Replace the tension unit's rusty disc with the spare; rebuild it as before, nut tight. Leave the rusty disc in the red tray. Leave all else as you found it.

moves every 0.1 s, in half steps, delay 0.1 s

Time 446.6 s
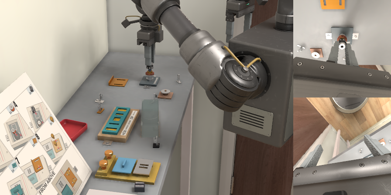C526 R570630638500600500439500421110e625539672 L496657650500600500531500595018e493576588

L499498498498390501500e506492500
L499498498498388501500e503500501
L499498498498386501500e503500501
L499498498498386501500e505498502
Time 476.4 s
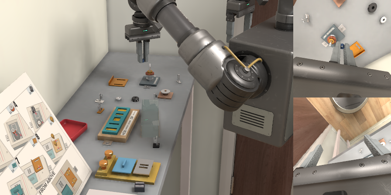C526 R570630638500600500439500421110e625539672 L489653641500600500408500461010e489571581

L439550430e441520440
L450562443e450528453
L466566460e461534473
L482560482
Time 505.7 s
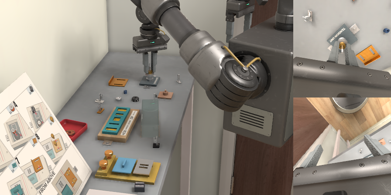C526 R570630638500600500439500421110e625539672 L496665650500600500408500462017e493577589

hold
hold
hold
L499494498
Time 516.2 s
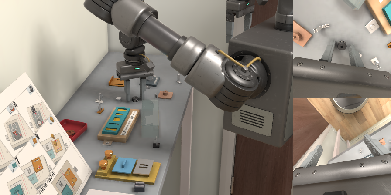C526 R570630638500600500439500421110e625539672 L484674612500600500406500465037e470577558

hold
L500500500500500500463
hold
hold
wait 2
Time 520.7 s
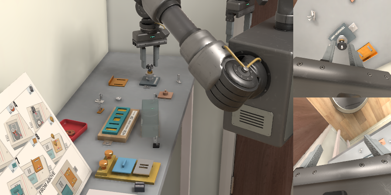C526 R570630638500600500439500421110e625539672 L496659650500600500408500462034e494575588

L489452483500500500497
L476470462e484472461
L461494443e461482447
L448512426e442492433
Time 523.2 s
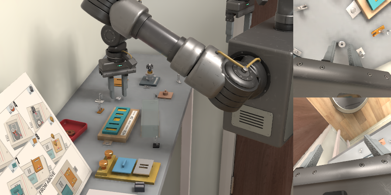C526 R570630638500600500439500421110e625539672 L470672613500600500408500462031e468578555

L500508500
hold
L500500500
hold
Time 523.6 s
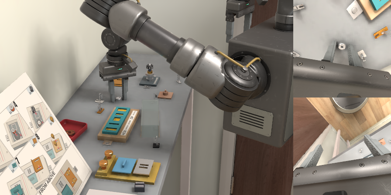C526 R570630638500600500439500421110e625539672 L470674613500600500408500462031e467579555

L500500500500500500469
hold
hold
hold
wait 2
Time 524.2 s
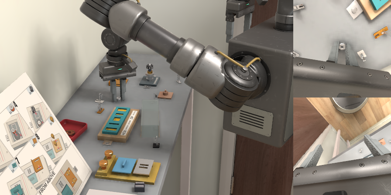C526 R570630638500600500439500421110e625539672 L470674613500600500408500462017e467579556

L500498500
L502486499
L502472499e511478495
L501450502e517466493
L505432507500498500500e524458495
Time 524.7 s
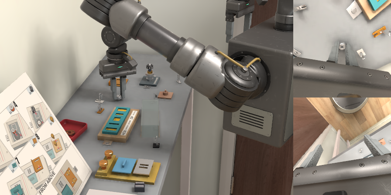C526 R570630638500600500439500421110e625539672 L470671613500600500408500462017e468577555

L520434527500496500500
L533446547500496500500
L545460566500494500500
L554470579500492500500
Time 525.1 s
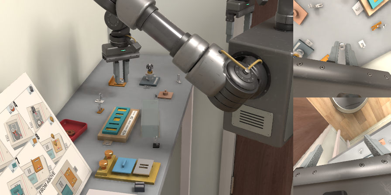C526 R570630638500600500439500421110e625539672 L474658618500600500408500460017e474570557

L559476584500492500500e554492577
L559476584500492500500e559492575
L558474582500492500500e563496574
L554476579500490500500e563504569
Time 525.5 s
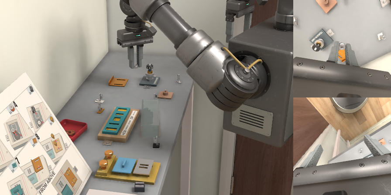C526 R570630638500600500439500421110e625539672 L486652635500600500411500455017e485568573

L545486566502488499500e554508558
L533500547502486499500
L517514525500480500500
L506526508500476500500
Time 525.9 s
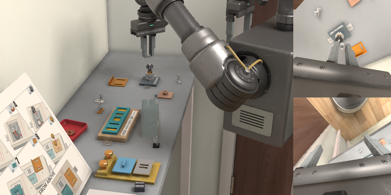C526 R570630639500600500439500421110e625539672 L496650649500600500415500447017e497569585

L500526500502482499500
L497516499502488499500
L499508498500494500500
hold
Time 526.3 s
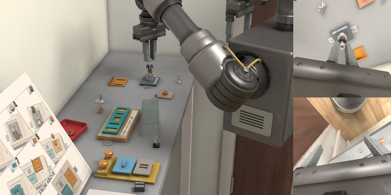C526 R570630638500600500439500421110e625539672 L496654650501600500423501436017e495573587

hold
hold
L500504500
L500510500
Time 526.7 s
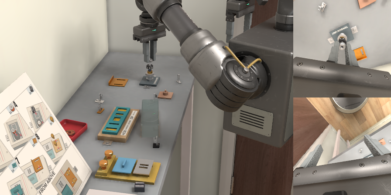C526 R570630638500600500439500421110e625539672 L496655650500600500424500435017e495574587

L500514500
L498512501
L500508500
hold
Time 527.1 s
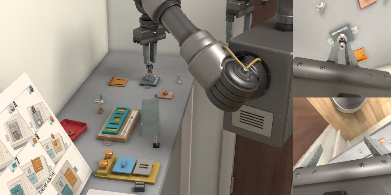C526 R570630638500600500439500421110e625539672 L496657650500600500424500436017e494575588

hold
L500502500500546500500
L500502500500592500500e514480496
L500502500500614500500
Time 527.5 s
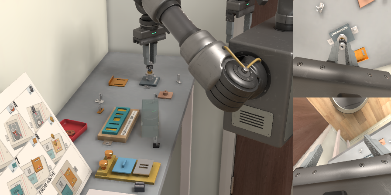C526 R570630638500600500439500421110e625539672 L496657650500600500417500445017e494575588

L500502500500614500500
L500502500500614500500e520476496
L500502500500614500500
L500502500500614500500
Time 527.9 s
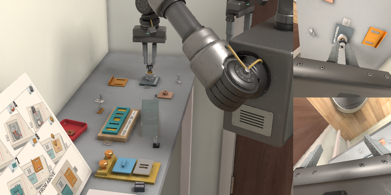C526 R570630638500600500439500421110e625539672 L496657650500600500403500525017e498569587

L500502500500612500500e502498499
L500502500500612500500e495504498
L500504500500612500500e497502499
L500504500500614500500e500500500
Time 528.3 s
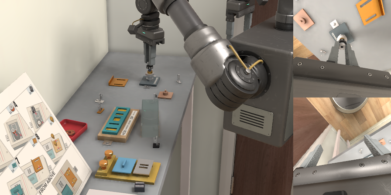C526 R570630638500600500439500421110e625539672 L496657650500600500462500593017e500567587

L500504500500616500500e498502501
L500504500500614500500e497502499
L500504500500614500500
L500504500500612500500e502500499
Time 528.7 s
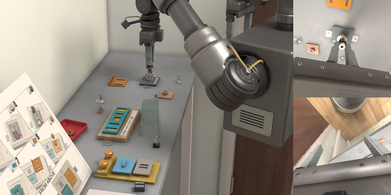C526 R570630638500600500439500421110e625539672 L496657650500600500534500594017e500567587

L500504500500614500500e496506502
L500504500500612500500e494506502
L500504500500612500500e494504502
L500504500500614500500e499502503
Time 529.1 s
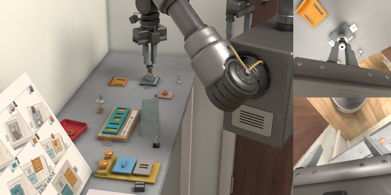C526 R570630638500600500439500421110e625539672 L496657650500600500592500538017e501567587

L500504500500614500500e501500502
L500504500500614500500e501502502
L500504500500612500500e499504503
L500504500500614500500e501502502
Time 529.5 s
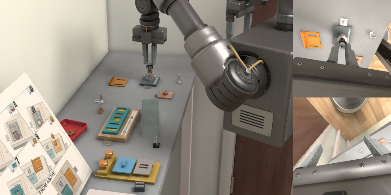C526 R570630638500600500439500421110e625539672 L496657650500600500590500457017e501567587

L500504500500614500500e499502503
L500504500500614500500e499502503
L500504500500614500500
L500504500500614500500
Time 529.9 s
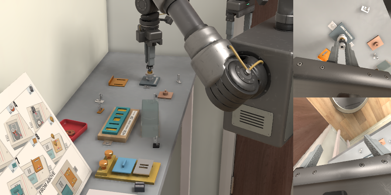C526 R570630638500600500439500421110e625539672 L496657650500600500529500404017e501567587

L500504500500612500500
L500504500500596500500
L500504500500578500500
L500504500500568500500e528486504
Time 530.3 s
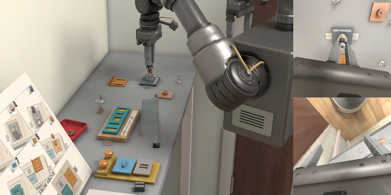C526 R570630638500600500439500421110e625539672 L496657650500600500453500412017e505564587

L500504500500548500500e532484504
L500504500500522500500
hold
hold
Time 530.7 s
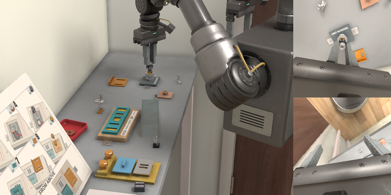C526 R570630638500600500439500421110e625539672 L496657650500600500425500434017e510561587

L500504500500498500510
L500504500500498500509
hold
hold
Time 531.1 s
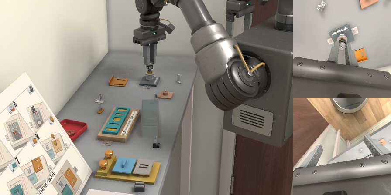C526 R570630638500600500439500421110e625539672 L496657650500600500425500434023e510561588

L498498501500484500500
L500498500501444502500
L500500500501406502500e468516496
L500500500500388500500e453528496
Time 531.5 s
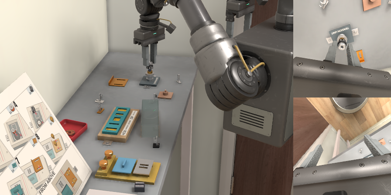C526 R570630638500600500439500421110e625539672 L496658650500600500438500422026e509562587

L500500500500386500500
L499500498500386500500
L500498500500388500500
L502498499500388500500
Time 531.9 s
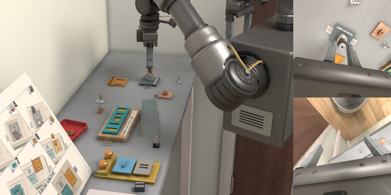C526 R570630638500600500439500421110e625539672 L496658650500600500515500401026e501567587

L500500500500386500500
L500500500500386500500
L500500500500388500500
L500500500500388500500
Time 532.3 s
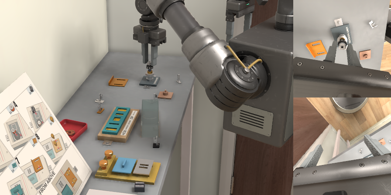C526 R570630638500600500439500421110e625539672 L496657650500600500584500445026e496572587

L500500500500386500500
L500500500500386500500e494510502
L500500500500386500500e501502502
L502498499498388501500e503498501
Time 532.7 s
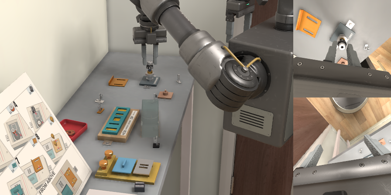C526 R570630638500600500439500421110e625539672 L496658650500600500594500535026e493576588

L502498499500386500500e501500502
L500500500500386500500e502498499
L500500500500386500500e500500500
L500498500500386500500e501500502
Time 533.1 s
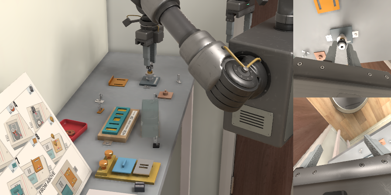C526 R570630638500600500439500421110e625539672 L496657650500600500537500593026e493576588

L500500500500388500500e500500500
L499500498500388500500e502496499
L500500500500386500500e500500500
L500500500500386500500e501502502
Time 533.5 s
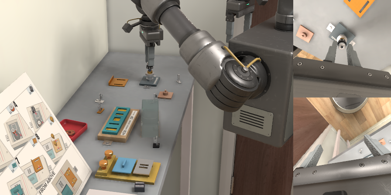C526 R570630638500600500439500421110e625539672 L496657650500600500466500594026e493575588

L500500500500386500500e503498501
L500498500500386500500e502496499
L502498499500386500500e498502501
L500500500500386500500e498502501
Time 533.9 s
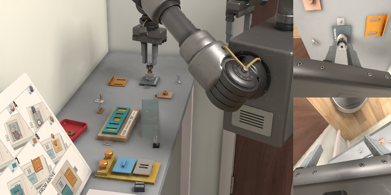C526 R570630638500600500439500421110e625539672 L496657650500600500407500538026e494575588

L500500500500388500500e496506502
L499500498500388500500e498504501
L499500498500400500500
L500498500500442500500e497502499
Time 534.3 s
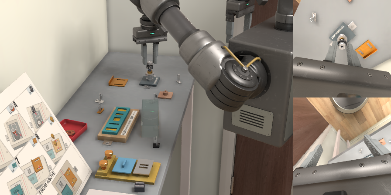C526 R570630638500600500439500421110e625539672 L496657650500600500410500457026e493576588

hold
L500500500500498500500
hold
hold
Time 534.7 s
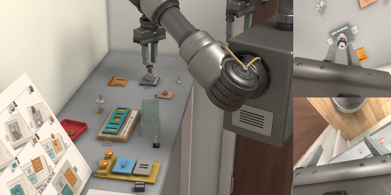C526 R570630638500600500439500421110e625539672 L496657650500600500424500435026e493576588

L502500499500500500474
hold
hold
hold
L500500500
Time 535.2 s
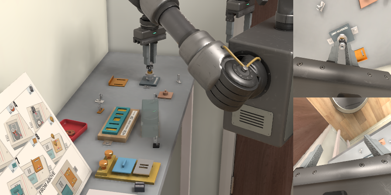C526 R570630638500600500439500421110e625539672 L496657650500600500424500435017e493577588

hold
L500500500500514500500
L500500500500556500500
L500500500500594500500
L500500500500612500500e519474494
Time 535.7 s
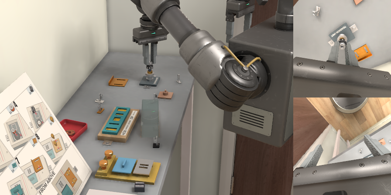C526 R570630638500600500439500421110e625539672 L496657650500600500409500458017e493576588

L500500500500614500500
L500500500500612500500
L500500500500612500500
L500500500500614500500e523476499
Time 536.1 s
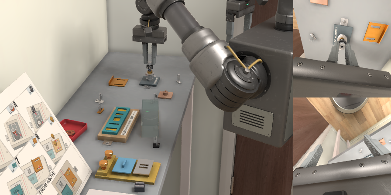C526 R570630638500600500439500421110e625539672 L496657650500600500407500538017e497571587

L500500500500614500500
L500500500498612501500e509494501
L500500500498612501500
L500500500500614500500e501500502
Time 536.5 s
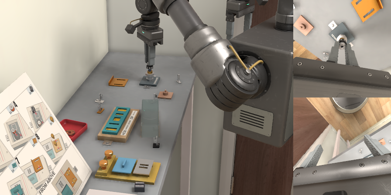C526 R570630638500600500439500421110e625539672 L496657650500600500466500594017e500567587

L500500500500614500500e498502501
L500500500500614500500e498502501
L500500500500614500500e503500501
L500500500500614500500e501500502
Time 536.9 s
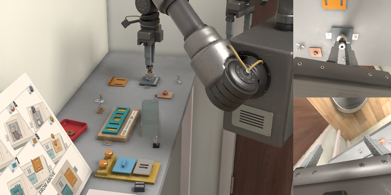C526 R570630638500600500439500421110e625539672 L496657650500600500556500583017e501567587

L500500500500614500500e498502501
L500500500500612500500e498502501
L500500500500612500500e500502500
L500500500500612500500e503498501
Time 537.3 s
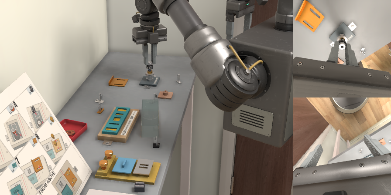C526 R570630638500600500439500421110e625539672 L496657650500600500597500524017e500567587

L500500500500614500500e503498501
L500500500500614500500e500500500
L500500500500614500500e500500500
L500500500500614500500e497502499
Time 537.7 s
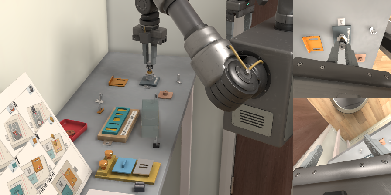C526 R570630638500600500439500421110e625539672 L496657650500600500583500445017e501567587

L500500500500614500500e500500500
L500500500500614500500e500500500
L500502500500612500500
L500502500500614500500
